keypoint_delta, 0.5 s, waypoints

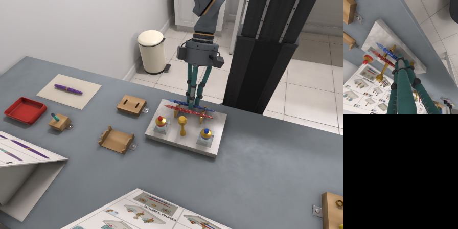R 37 515 431, -17 87 -47, 31 50 81, 17. Camera 571, -5 80 60, 100 6 0

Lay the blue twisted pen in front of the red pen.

R500505500502502503500497496
